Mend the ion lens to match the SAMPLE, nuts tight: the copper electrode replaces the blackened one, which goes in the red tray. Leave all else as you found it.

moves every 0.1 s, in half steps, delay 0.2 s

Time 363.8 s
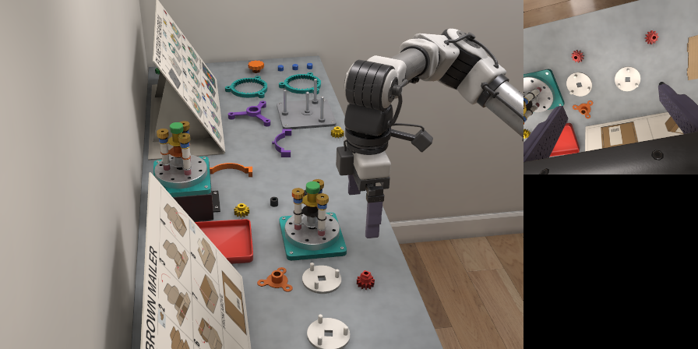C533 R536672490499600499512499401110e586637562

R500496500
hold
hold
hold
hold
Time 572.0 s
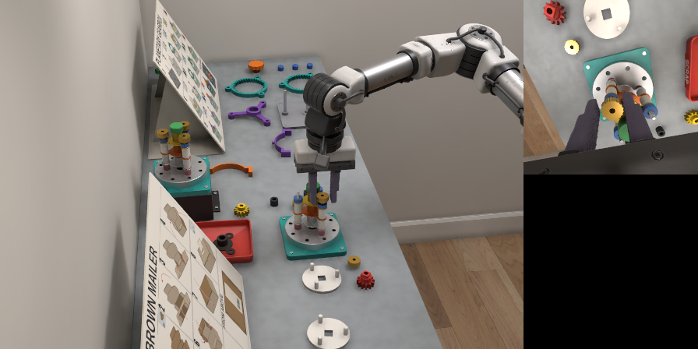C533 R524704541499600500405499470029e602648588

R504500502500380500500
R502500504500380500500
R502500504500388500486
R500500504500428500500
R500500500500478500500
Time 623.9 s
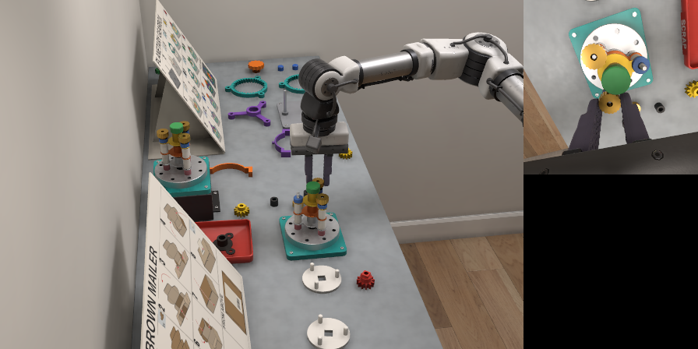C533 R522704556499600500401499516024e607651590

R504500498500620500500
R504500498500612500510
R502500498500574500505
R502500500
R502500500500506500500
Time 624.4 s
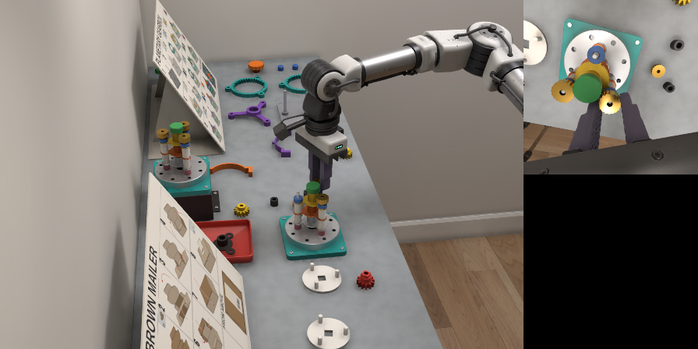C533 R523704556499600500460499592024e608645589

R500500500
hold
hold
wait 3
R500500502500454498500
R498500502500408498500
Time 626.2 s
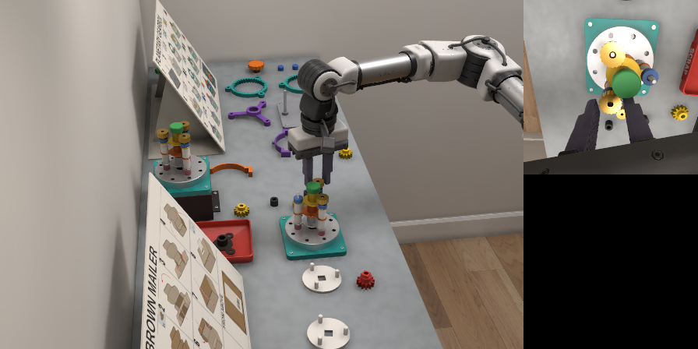C533 R521704556499600500409499459024e606654590

R504500500500614500500
R506500500500618500500
R506500498500618500500
R504500498500618500500
R504500496500618500500
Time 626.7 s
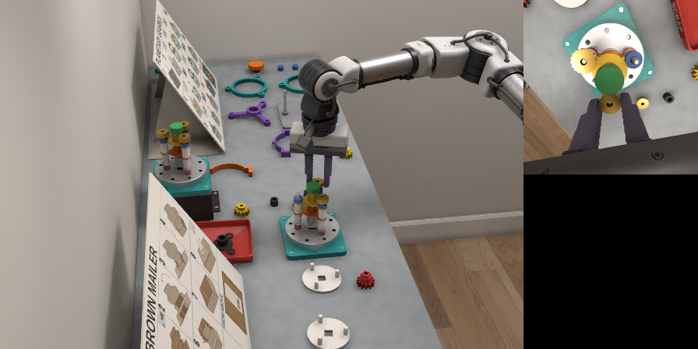C533 R522704556499600500407499537024e607649590

R504500496500612500510
R502500498500574500505
R502500500500524500500
R500500502500460500500
R500500502500412500500
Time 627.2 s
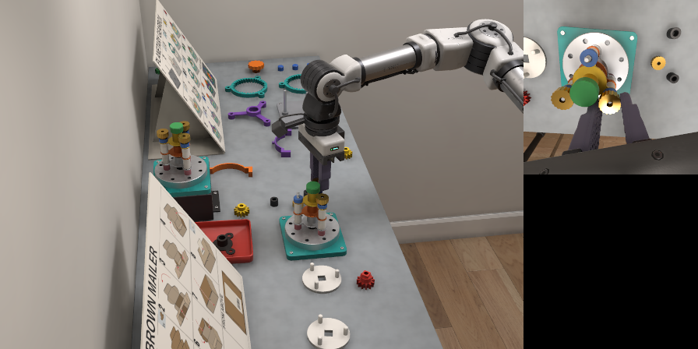C533 R523704556499600500465500594024e608645589

R498500502500386500500
R496500502500380500500
R494500502500380500500
R494500502500380500500
R496500500500382500500
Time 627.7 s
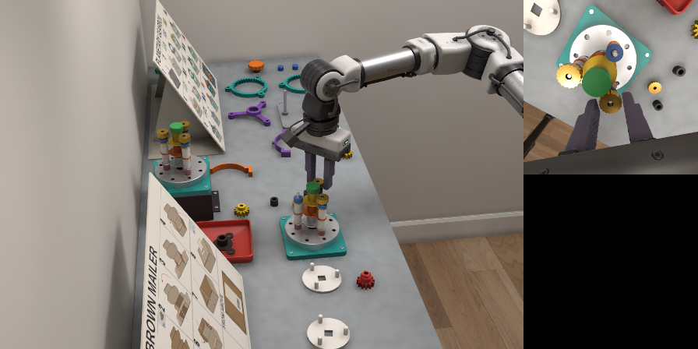C533 R523704556499600500408499540029e607650590

R496500500500388500486
R498500500500428500500
R498500500500478500500
R502500500500542500500
R504500500500588500500
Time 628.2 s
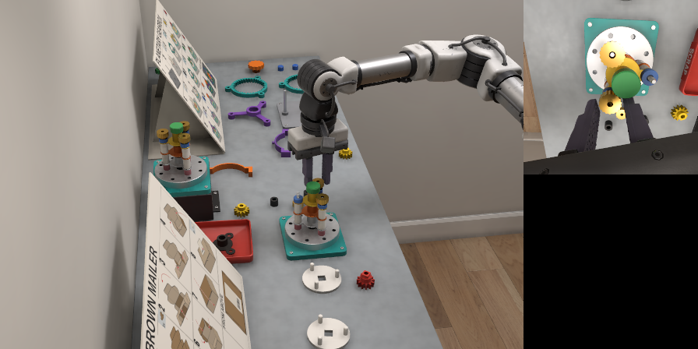C533 R522704556499600500409499459029e606654590

R504500500500612500500
R506500500500618500500
R506500498500618500500e504484498
R506500498500618498500
R504500498500618498500
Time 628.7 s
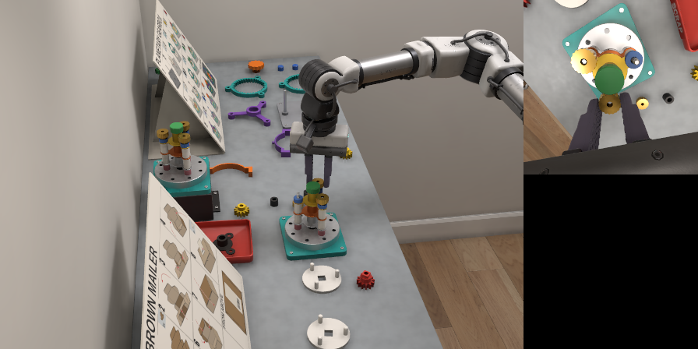C533 R522704556499600500407499537024e607649590

R504500496500612498510
R502500498500574498505
R502500500500524500500
R500500502500460500500
R500500502500412498500
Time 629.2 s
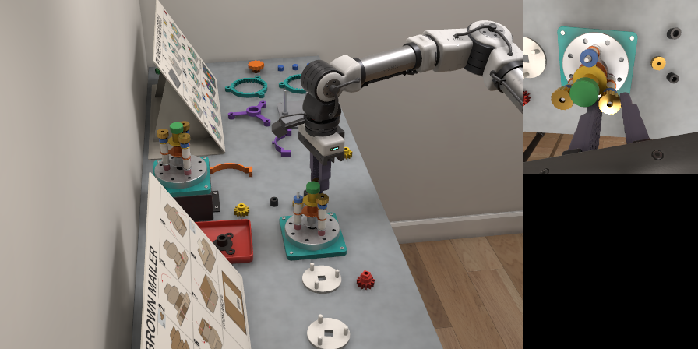C533 R523704556499600500465500594024e608645589

R496500502500386500500
R496500502500382500500
R496500502500380500500
R496500502500380500500
R494500500500380500500
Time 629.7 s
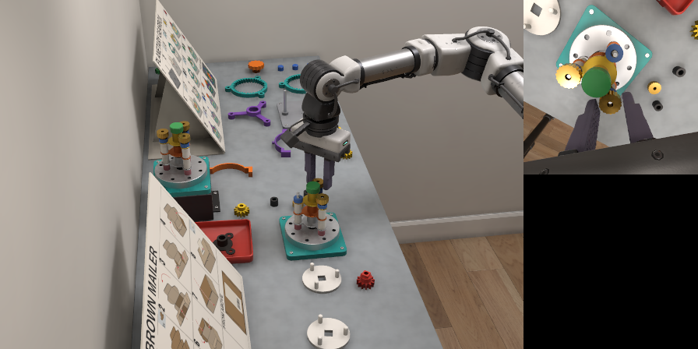C533 R523704556499600500408499540029e607651590

R494500498500390500486
R496500498500428500500
R500500500500478500500
R502500502500542500500
R504500502500588500500
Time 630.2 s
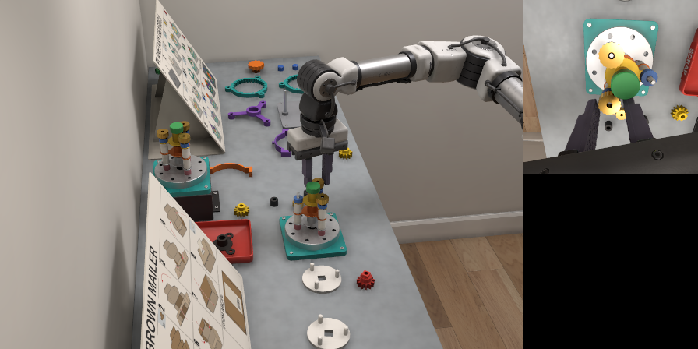C533 R521704556499600500409499459028e606654590

R504500502500614500500
R506500500500618500500
R506500500500618500500
R506500498500618500500
R504500498500618500500
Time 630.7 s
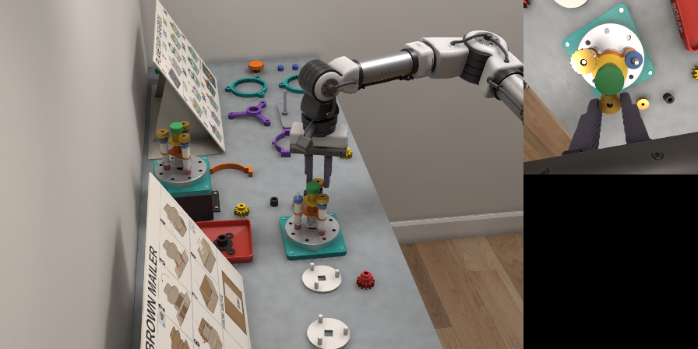C533 R522704556499600500407499537024e607650590

R504500498500612498510
R504500498500574498505e502490498
R502500500500524500500
R502500502500460500500
R500500504500412500500
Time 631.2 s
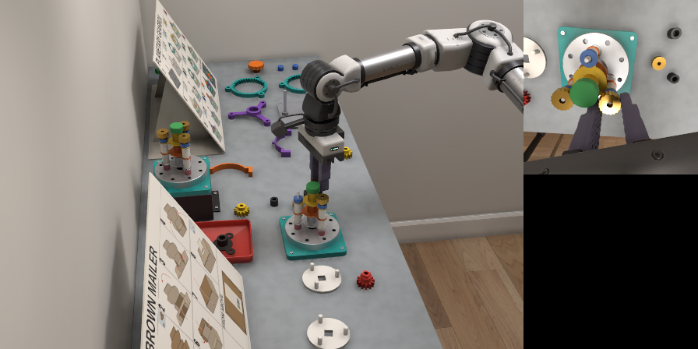C533 R523705556499600500465500594024e608646589

R496500502500386500500
R496500502500380500500
R496500500500380500500
R496500500500380500500
R494500500500380500500
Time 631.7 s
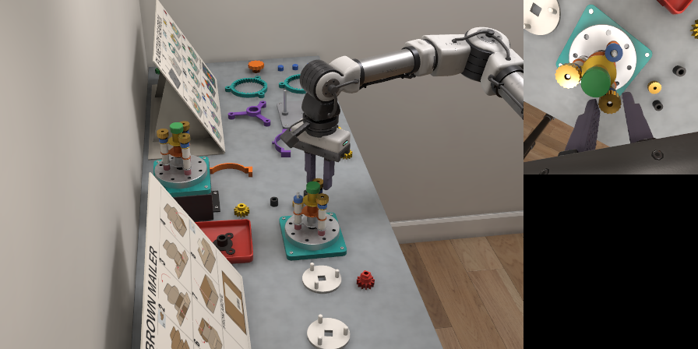C533 R523704556499600500408499540029e607651590

R494500500500388500486
R498500500500428500500
R500500500500478500500
R502500500500542500500
R504500502500588500500
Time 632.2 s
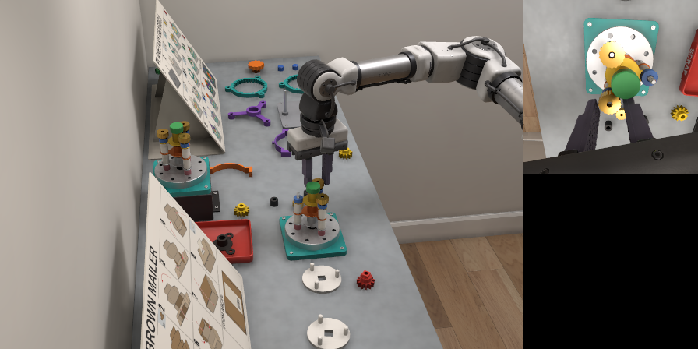C533 R522705556499600500409499459029e606654590

R504500502500614500500
R506500500500618500500
R506500500500620500500
R504500498500618498500
R504500498500618498500
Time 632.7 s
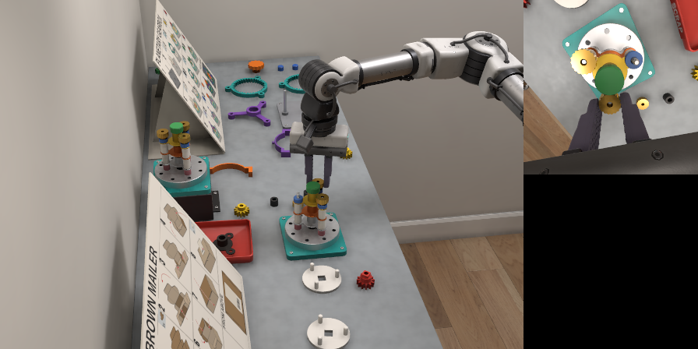C533 R522704556499600500407499537024e607650590

R504500498500610498510
R504500498500574498505
R502500500500532500500
R502500500
hold
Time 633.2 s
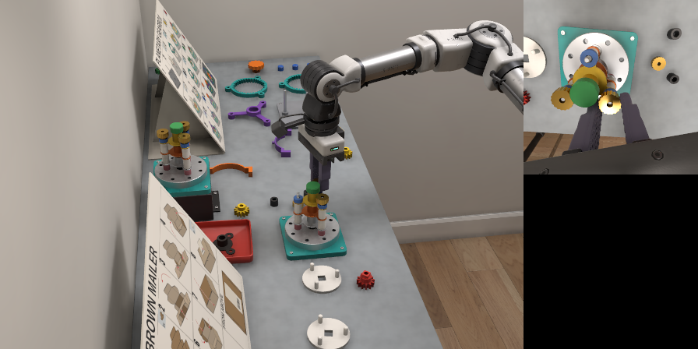C533 R523705556499600500465500594028e608645589

hold
hold
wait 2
R498500502500454500500
R498500502500408500500
R496502502500382500500
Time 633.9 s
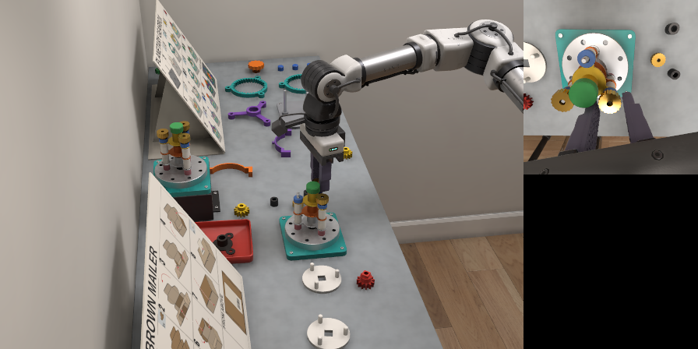C533 R523704556499600500464500593029e608646589

R496500502502382500500
R496500502500382500500
R496500500500380500500
R496502500500380500500
R494500500500388500486
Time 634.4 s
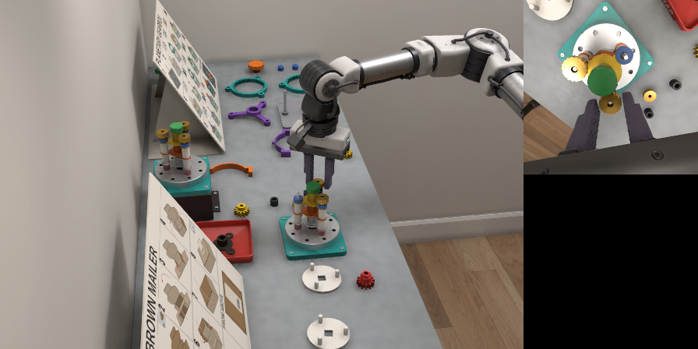C533 R522704556499600500402499520029e607652590

R496500500500428500500
R500500500500478500500
R502500500500542500500
R504500500500590500500
R504500500500614500500
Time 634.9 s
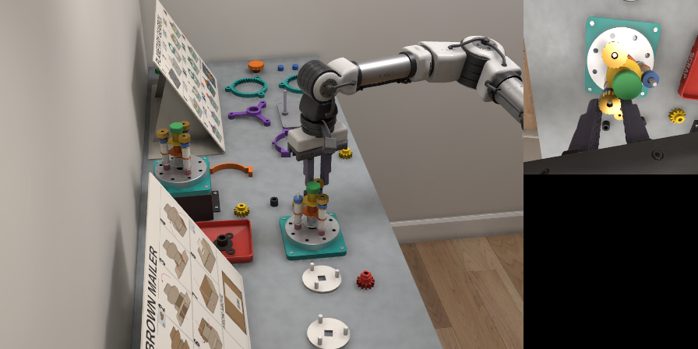C533 R522705556499600500408499462024e606653590

R504500500500618500500e506488500
R504500498500618500500
R504500498500618500500
R504500496500618500500
R504500496500610500510
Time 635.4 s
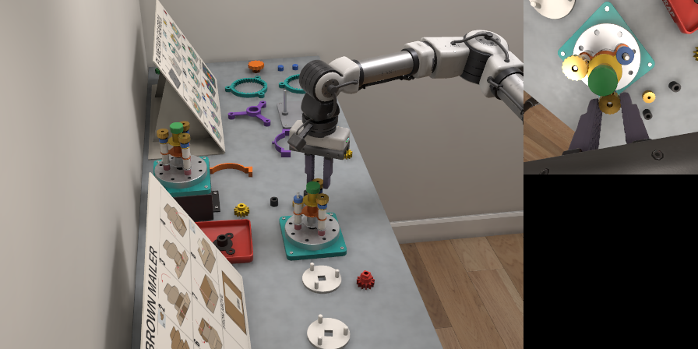C533 R522705556499600500417499555024e607649590

R502500498500574500505
R502500498500524500500
R500500500500460500500
R498500504500412500500
R496500504500386500500
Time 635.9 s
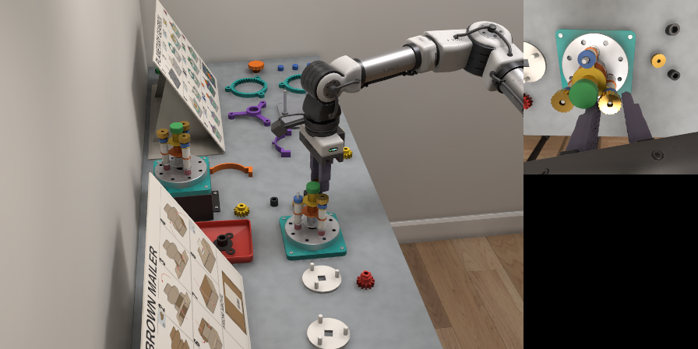C533 R523705555499600500462500593029e608647589

R496500504500382500500
R496500502500380500500
R496500500500380500500
R496500498500380500500
R494500498500390500486
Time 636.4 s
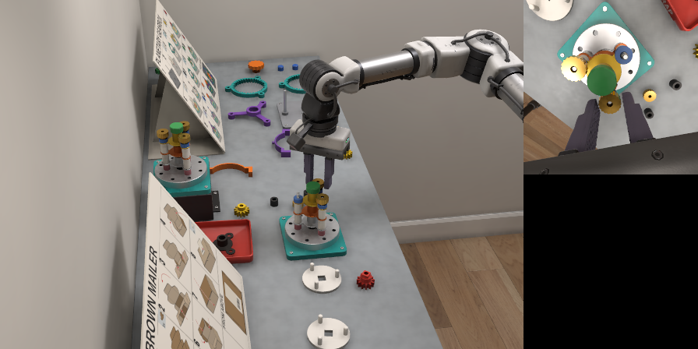C533 R522705556499600500402499520029e607652590

R496500500500428500500
R498500502500478500500
R502500502500542500500
R502500502502590500500
R504500502502614500500
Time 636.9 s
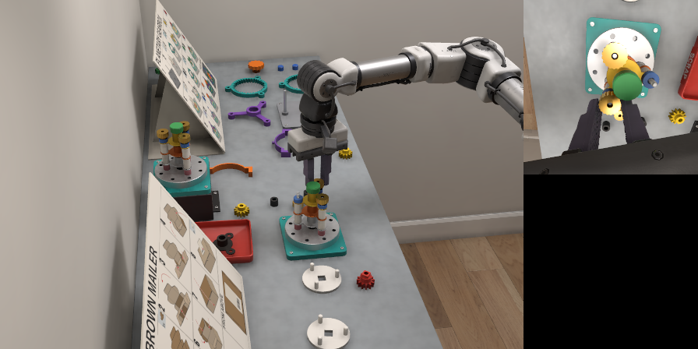C533 R522705556499600500408499462024e606654590

R504500500500618500500
R504500500500618500500
R504500498500618500500
R504500498500618500500
R504500498500612500510
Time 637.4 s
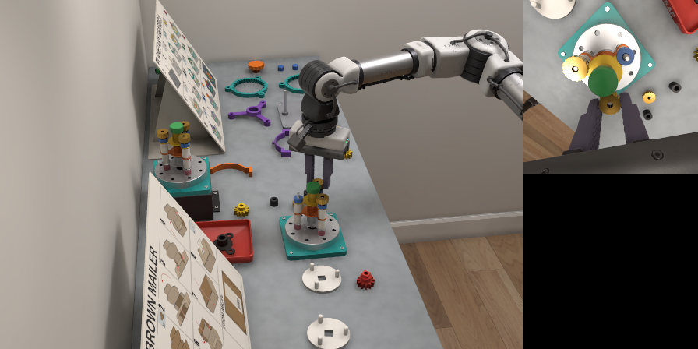C533 R522705556499600500417499555024e607649590

R504500498500574500506
R502500500500524500500
R502500502500460500500
R498500502500412500500
R496500502500386500500
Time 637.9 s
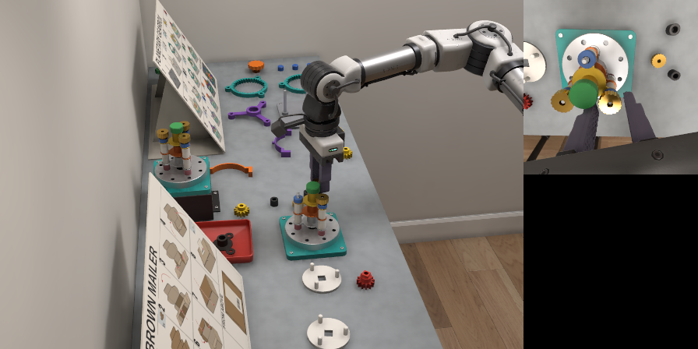C533 R523705556499600500462500593034e608646589

R496500502500380500500
R496500502500380500500
R494500500500382500500
R494500500500382500500
R496500500500388500485
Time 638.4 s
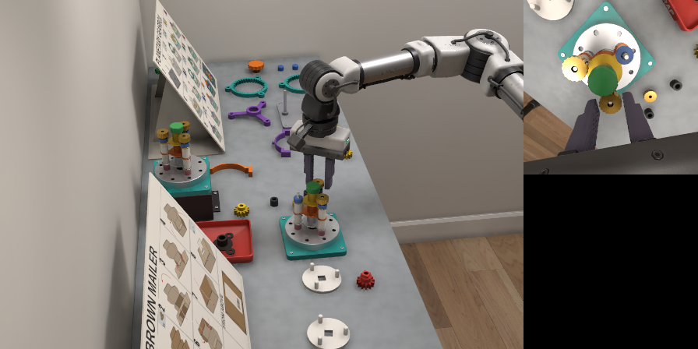C533 R522705556499600500402499520030e607652590

R498500500500428500500
R500500500500478500500
R502500500500542500500
R504500502500588500500
R504500500500612500500e506488500
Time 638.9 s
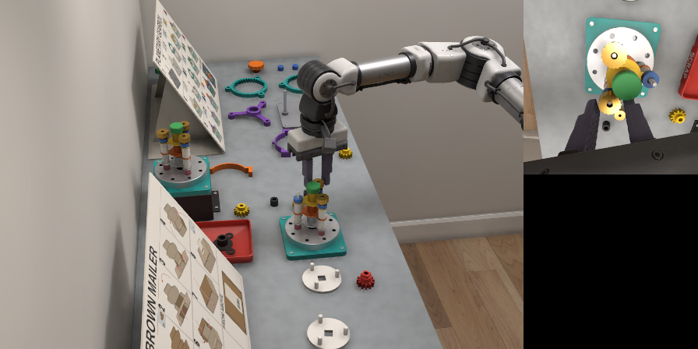C533 R522705556499600500407499462024e606654590

R504500500500618500500
R504500498500618500500
R504500498502618500500
R504500498500618500500
R504500496500612500510
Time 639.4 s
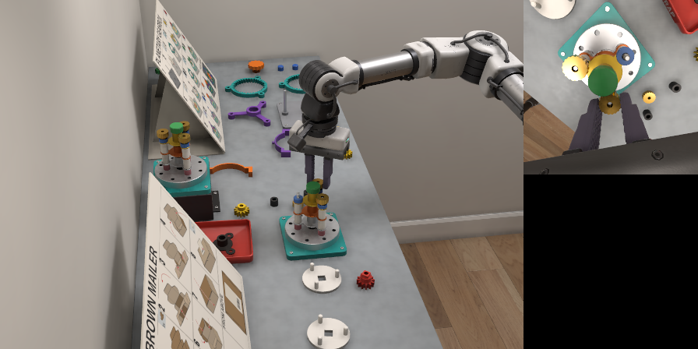C533 R522705556499600500417499555023e607649590

R504500498500574500506
R502500500500524500500
R500500502500460498500
R498500502500412500500
R496500502500386500500
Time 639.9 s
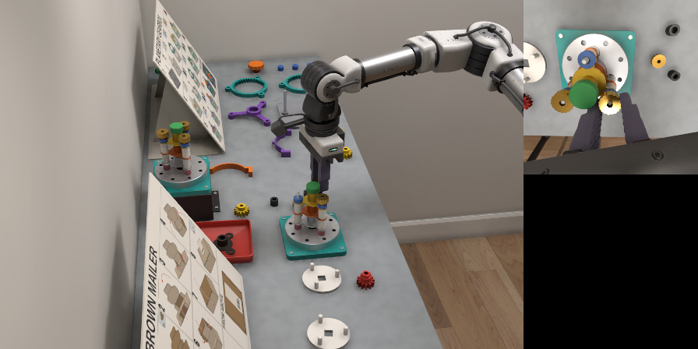C533 R523705556499600500462500593029e608647589

R498500502500380500500
R496500502500380500500
R494500502500382500500
R494500500500382500500
R496500498500388500485
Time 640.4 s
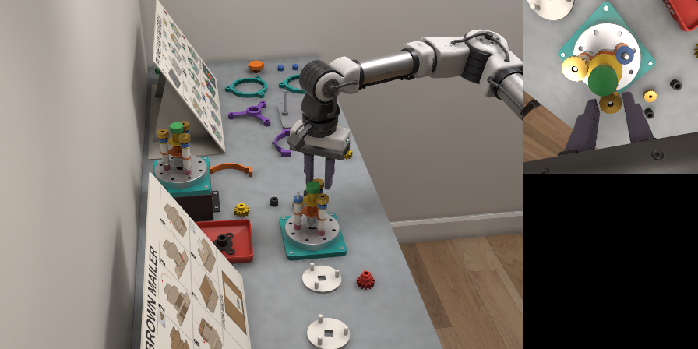C533 R522705556499600500402499520029e606652590

R498500500500426500500
R498500500500478500500
R502500500500542500500
R504500500500588500500
R504500500500614500500
